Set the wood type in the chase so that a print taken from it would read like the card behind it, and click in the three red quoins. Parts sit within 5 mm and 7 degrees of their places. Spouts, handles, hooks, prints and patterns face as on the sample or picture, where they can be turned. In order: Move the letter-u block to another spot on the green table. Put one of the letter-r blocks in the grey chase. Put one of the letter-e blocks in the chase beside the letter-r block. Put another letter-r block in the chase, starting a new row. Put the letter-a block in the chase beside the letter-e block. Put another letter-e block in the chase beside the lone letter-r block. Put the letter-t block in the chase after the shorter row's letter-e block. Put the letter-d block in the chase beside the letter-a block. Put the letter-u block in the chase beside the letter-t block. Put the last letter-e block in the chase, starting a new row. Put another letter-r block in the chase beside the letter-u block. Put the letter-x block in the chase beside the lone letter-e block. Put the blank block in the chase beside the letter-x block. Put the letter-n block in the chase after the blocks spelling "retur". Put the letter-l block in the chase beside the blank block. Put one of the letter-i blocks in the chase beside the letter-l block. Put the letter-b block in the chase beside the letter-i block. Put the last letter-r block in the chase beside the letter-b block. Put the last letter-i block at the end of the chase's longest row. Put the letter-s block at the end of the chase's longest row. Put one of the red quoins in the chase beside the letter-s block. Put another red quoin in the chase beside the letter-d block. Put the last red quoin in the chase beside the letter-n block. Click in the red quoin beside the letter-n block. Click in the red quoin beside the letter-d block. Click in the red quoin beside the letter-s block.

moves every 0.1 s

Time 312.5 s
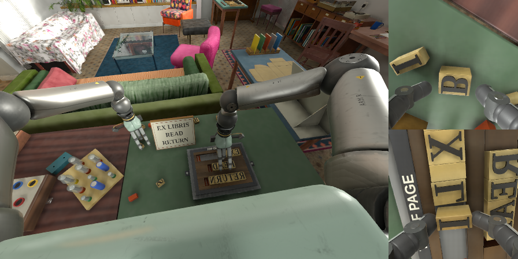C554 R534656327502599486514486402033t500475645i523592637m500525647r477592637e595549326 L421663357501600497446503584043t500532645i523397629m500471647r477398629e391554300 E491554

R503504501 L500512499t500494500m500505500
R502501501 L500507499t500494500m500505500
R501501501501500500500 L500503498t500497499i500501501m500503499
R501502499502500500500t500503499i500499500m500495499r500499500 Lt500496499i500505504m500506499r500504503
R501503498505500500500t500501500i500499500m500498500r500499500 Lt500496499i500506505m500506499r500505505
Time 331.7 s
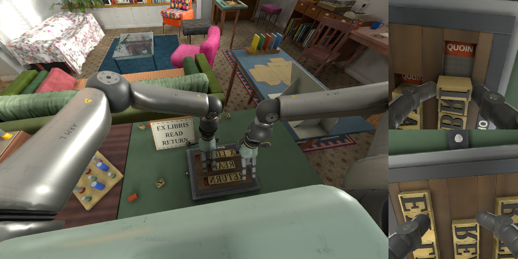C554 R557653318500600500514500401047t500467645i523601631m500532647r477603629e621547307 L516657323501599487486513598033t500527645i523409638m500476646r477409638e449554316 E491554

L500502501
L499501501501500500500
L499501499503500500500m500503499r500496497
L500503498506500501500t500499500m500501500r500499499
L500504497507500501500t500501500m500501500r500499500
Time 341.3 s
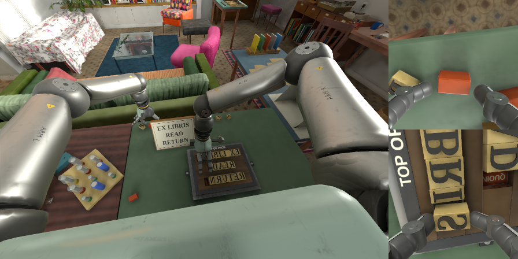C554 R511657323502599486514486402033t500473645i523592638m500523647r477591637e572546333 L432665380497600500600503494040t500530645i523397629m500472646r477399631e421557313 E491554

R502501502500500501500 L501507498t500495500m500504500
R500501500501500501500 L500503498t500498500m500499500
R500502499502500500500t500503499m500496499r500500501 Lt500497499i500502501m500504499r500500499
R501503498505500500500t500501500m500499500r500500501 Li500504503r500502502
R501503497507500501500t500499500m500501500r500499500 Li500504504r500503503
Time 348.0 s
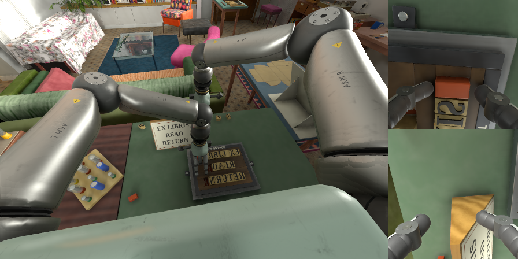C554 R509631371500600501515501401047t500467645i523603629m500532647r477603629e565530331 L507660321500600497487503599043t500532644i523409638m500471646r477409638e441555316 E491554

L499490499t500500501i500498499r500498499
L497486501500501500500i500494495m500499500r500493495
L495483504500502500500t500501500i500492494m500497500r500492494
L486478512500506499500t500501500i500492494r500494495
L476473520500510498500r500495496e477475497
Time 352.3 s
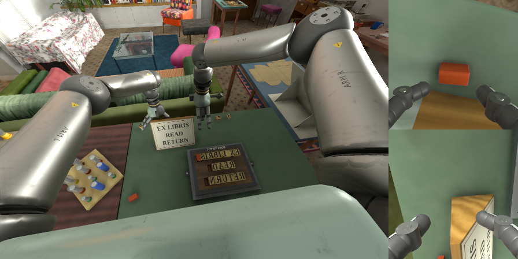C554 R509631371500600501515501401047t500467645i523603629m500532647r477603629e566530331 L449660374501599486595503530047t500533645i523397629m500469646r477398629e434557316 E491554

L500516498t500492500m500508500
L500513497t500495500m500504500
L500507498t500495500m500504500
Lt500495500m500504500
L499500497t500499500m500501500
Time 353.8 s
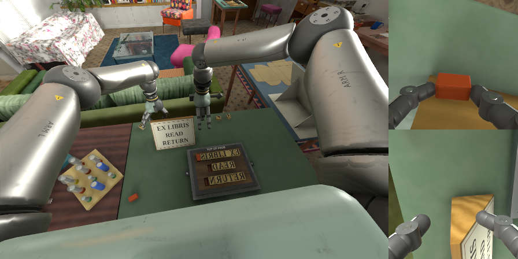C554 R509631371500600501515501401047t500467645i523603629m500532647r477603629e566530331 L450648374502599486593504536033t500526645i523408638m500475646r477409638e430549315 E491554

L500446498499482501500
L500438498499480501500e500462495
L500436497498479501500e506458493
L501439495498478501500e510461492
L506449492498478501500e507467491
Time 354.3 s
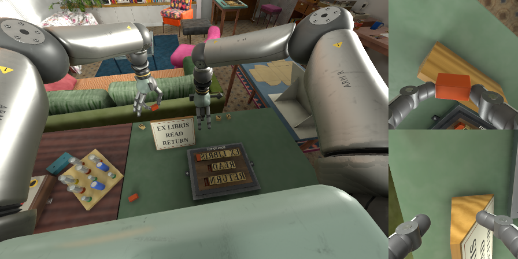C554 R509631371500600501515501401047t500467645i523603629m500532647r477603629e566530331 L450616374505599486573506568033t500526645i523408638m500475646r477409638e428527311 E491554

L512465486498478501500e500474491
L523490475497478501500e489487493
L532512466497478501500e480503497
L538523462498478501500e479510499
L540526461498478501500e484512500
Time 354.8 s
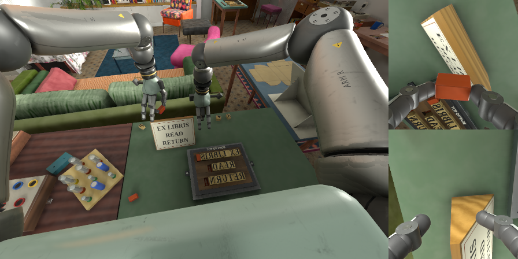C554 R509631371500600501515501401047t500467645i523603629m500532647r477603629e566530331 L463613360508599485539510592033t500526645i523408638m500475646r477409638e420521307 E491554

L541528459498477500500
L541528460498477500500
L540528461498478500500
L540529460498479500500
L541528459498483500500
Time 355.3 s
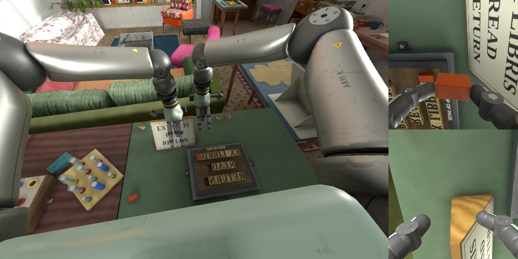C554 R509631371500600501515501401047t500467645i523603629m500532647r477603629e566530331 L486629339514598487498513599033t500526645i523408638m500475646r477409638e415534310 E491554

L541528459498487500500
L540527461499493500500e523521509
L540527461
L539528461
L538527463
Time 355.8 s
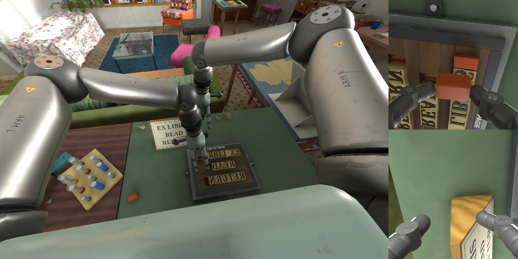C554 R509630371500600501515501401047t500467645i523603629m500532647r477603629e566530331 L508644317515598488487514598033t500526645i523408638m500475646r477409638e429546315 E491554

L531523469
L521517478
L511510488
L503504495
hold
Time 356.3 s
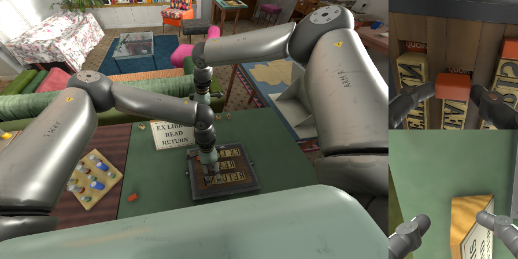C554 R509631372500600501515501401047t500467645i523603629m500532647r477603629e565530331 L519653307515598488487514598033t500526645i523408638m500475646r477409638e439554316 E491554

hold
hold
hold
L500499499500499500500
hold
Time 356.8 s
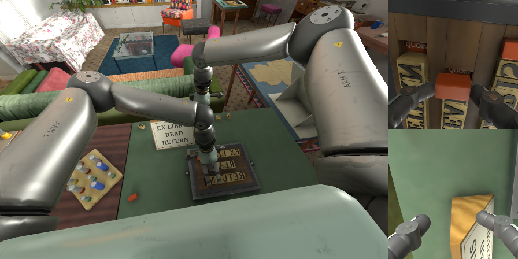C554 R509631371500600501515501401047t500467645i523603629m500532647r477603629e565530331 L519653307516598488486515598033t500526645i523408638m500475646r477409638e439554316 E491554

L501504500500501500500
L502508501499502500500
L504507501
L504505501
L503504500
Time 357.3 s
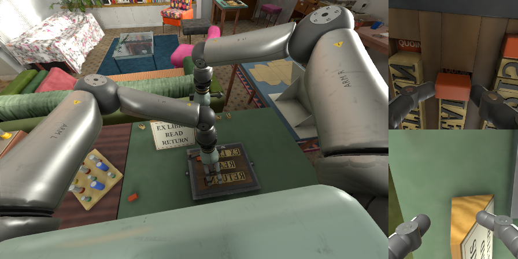C554 R509631371500600501515501401047t500467645i523603629m500532647r477603629e565530331 L521656308515598486488516598033t500526645i523408638m500475646r477409638e441556316 E491554

L500503500
L499502500
L499501501501500499500
L499501500
L499501499502500500500t500498500i500501500m500504499
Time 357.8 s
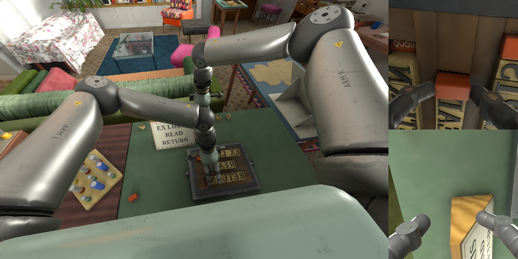C554 R509631372500600501515501401047t500467645i523603629m500532647r477603629e566530331 L521657309516598487488515598033t500525645i523408638m500475646r477409638e441557316 E491554

L499503497505500501500t500499500i500501500m500502500
L499504496508500502500t500501500i500499500m500500499
L500503496508500501500m500499500
L500502497505500500500t500502500
Lt500502500i500501500m500499500
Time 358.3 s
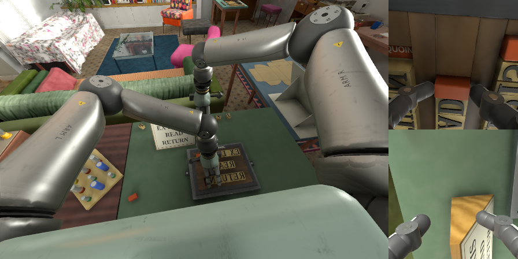C554 R509631372500600501515501401047t500467645i523603629m500532647r477603629e566530331 L521659308514599498488503599036t500526645i523408638m500473646r477409638e443557316 E491554

R499499499 L499500499501500500500t500504500i500501500m500497500
L499500499t500505500i500499499
L500500499t500505500i500499500m500499500
Lt500505500
L500499499
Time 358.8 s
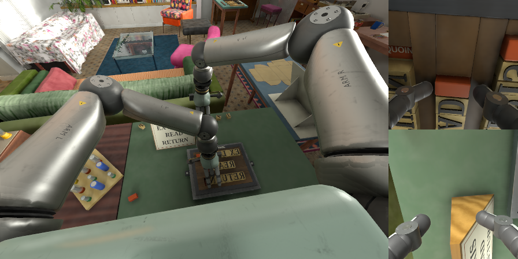C554 R509631372500600501515501401047t500467645i523603629m500532647r477603629e565530331 L521659308514599499488503599042t500531644i523407637m500471646r477409638e444557316 E491554

L499495499t500503501i500501500
L499491499i500501500
L497488498500501500500t500500501i500495496r500494496
L492488496500503500500t500501500i500491494m500497500r500492495
L478491491500508499500i500491493r500492494e478488500
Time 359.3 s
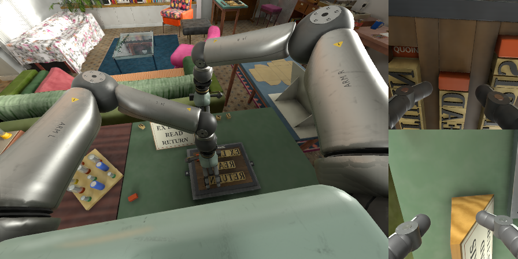C554 R509631372500600501515501401047t500467645i523603629m500532647r477603629e565530331 L518655307514599498491503600046t500533645i523402633m500470646r477403634e442554316 E491554

L463494486500514498500i500494495r500494495
L451494482500518497500m500499500
L446494480499520497500i500496496
L444495480499520497500i500497498r500498499
L445496479499520497500i500498498
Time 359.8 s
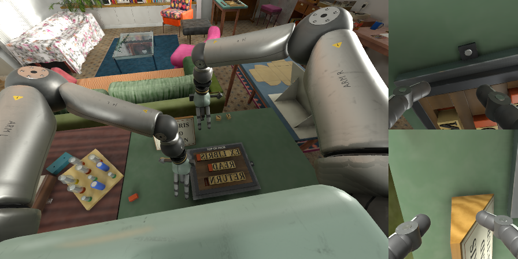C554 R509631372500600501515501401047t500467645i523603629m500532647r477603629e566530331 L491652297518598492527503596048t500534645i523399630m500468646r477398629e415549312 E491554

L445498479499521497500e444491476
L446499480499521497500e448490472
L446500480499521497500
L445500480498521498500
L445502480498521498500e454506459
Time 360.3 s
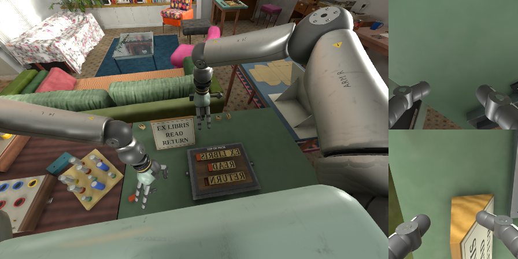C554 R509631372500600501515501401047t500467645i523603629m500532647r477603629e566530331 L463652287518597483559503581048t500534645i523397629m500468646r477398629e385545295 E491554

L446504480498521498500e455512455
L446507479498521498500e461515453
L449508481498520499500e470515457
L459510485498516499500e480514466
L471512489499512500500e489510480
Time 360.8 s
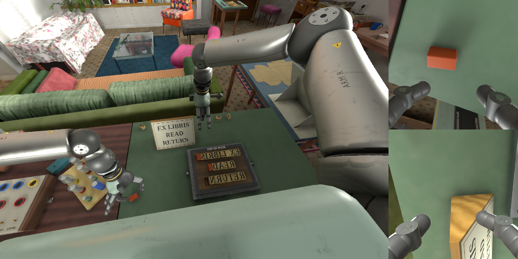C554 R509631372500600501515501401047t500467645i523603629m500532647r477603629e566530331 L434657277514595473585502552048t500534645i523397629m500468646r477398629e366553271 E491554

L485509494
L495505497500502501500
hold
hold
L501499500500500500500
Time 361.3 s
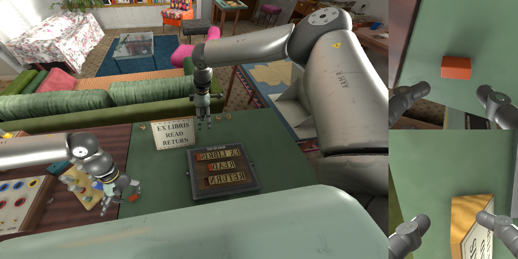C554 R509632372500600501515501401047t500467645i523603629m500532647r477603629e566530331 L430660276512595472587503549048t500534645i523397629m500468646r477398629e364555268 E491554

hold
L501500500
L502502499
L502506499t500498500m500501500
L501512500t500495500m500505500
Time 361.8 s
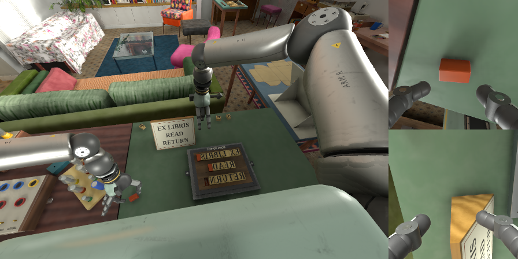C554 R509631372500600501515501401047t500467645i523603629m500532647r477603629e566530331 L431662276513595472587503549047t500533645i523397629m500469646r477398629e364555269 E491554

L501516500t500491500m500508500
L501514499t500499500m500502500
L501508499t500496499i500504503m500505499r500503502
L500503499t500498500i500500501m500502500r500500499
Lt500495500i500499499m500504500r500499499
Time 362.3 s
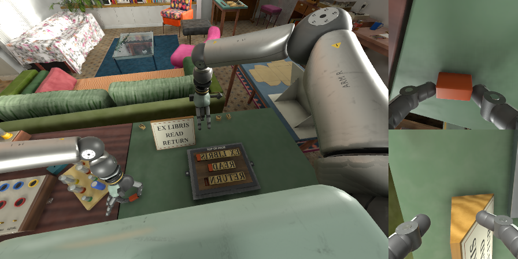C554 R509631372500600501515501401047t500467645i523603629m500532647r477603629e566530331 L431667276513595472587503549035t500528645i523399630m500475646r477399630e365559270 E491554

Lt500500501m500500501
Lt500498499i500501502m500504499r500501501
L501499499i500505504r500505504
L501496499t500496499i500506505m500506499r500506505
L501487499i500504503r500505504
L502476500r500504504
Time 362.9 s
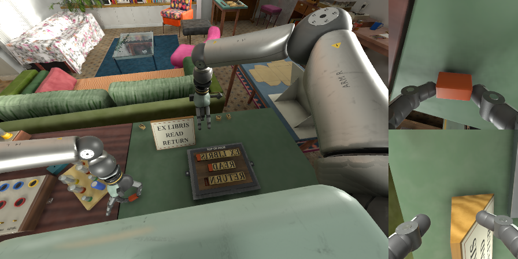C554 R509631372500600501515501401047t500467645i523603629m500532647r477603629e566530331 L431666276513595472587503549033t500527645i523405636m500476646r477402633e365557269 E491554

L504470500500499500500i500497498r500505504
L507469500499497500500r500505504
L521477502499492501500r500501501
Re498501500 L536486506499486501500i500498499r500501501e515494527
L549492508498481502500r500499499
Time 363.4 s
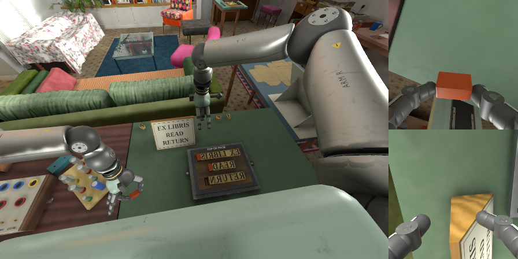C554 R509631372500600501515501401047t500467645i523603629m500532647r477603629e566530332 L437652277514595473582504557033t500527645i523404635m500476647r477406637e367552273 E491554

L557493510498477502500r500498498
L561494510498475501500i500501500
L560496510498475501500i500502501r500501501e536507540
L560498509498474501500i500503502r500504502e542508540
L560499510498474501500i500504502r500503502
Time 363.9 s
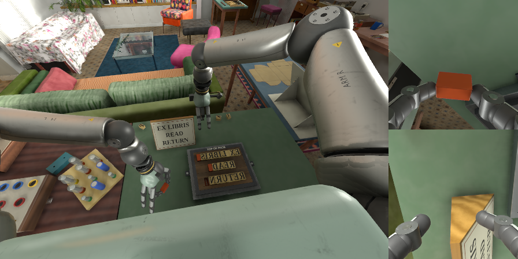C554 R509631372500600501515501401047t500467645i523603629m500532647r477603629e566530331 L469649283522595478550508586033t500527645i523406636m500476647r477405636e386555296 E491554

L560501510498475501500
L560503510498475500500r500501500
L559505510498475500500
L556506509498476500500e547514519
L546506507499480500500
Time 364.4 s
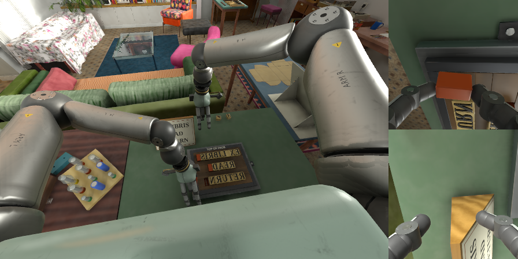C554 R509631372500600501515501401047t500467645i523603629m500532647r477603629e565530331 L505652289531594487500513599033t500527645i523410638m500476647r477410638e413563311 E491554

L532505505499486500500
L517502502499492499500
L505500500500497499500
hold
L499500499
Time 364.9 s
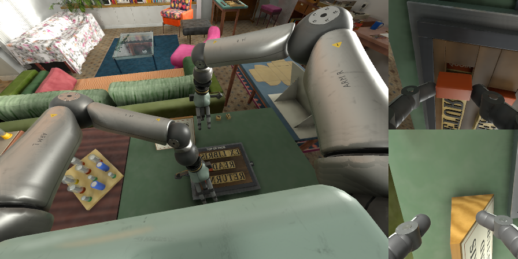C554 R509631372500600501515501401047t500467645i523603629m500532647r477603629e565530331 L514653291533594490486515598033t500527645i523410638m500476647r477410638e421566313 E491554

hold
hold
hold
hold
L499499500
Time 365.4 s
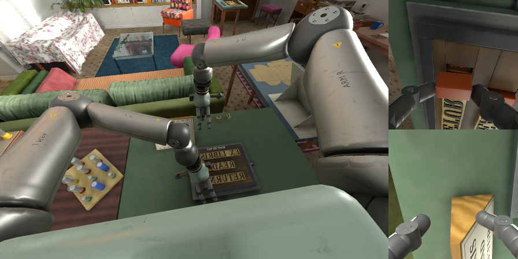C554 R509631372500600501515501401047t500467645i523603629m500532647r477603629e565530331 L514653291533594490487515598033t500527645i523410638m500476647r477410638e420567313 E491554

hold
hold
hold
L501505499501499497500
L502509499502498495500
L503508499501498496500
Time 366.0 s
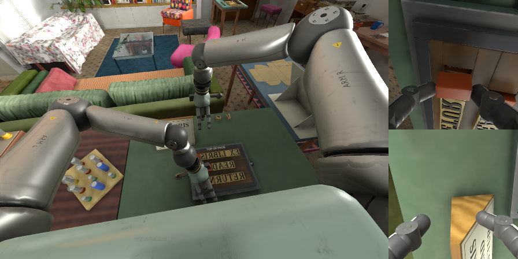C554 R509631372500600501515501401047t500467645i523603629m500532647r477603629e565530331 L514655291536593492486514598033t500527645i523410638m500476647r477410638e418569311 E491554

L504505500
L503504499
L501504499
L499503500
L499501501501500500500
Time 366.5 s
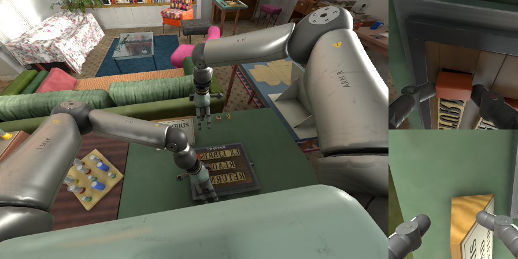C554 R509631372500600501515501401047t500467645i523603629m500532647r477603629e565530331 L515658292538592492485514598033t500527645i523410638m500476647r477410638e418572311 E491554

L499500501
L499501500503500500500t500498500m500504499
L500504499506500501500t500499500m500502500
L500505497507500501500t500501500m500501500
L500503497507500501500t500502500m500501500
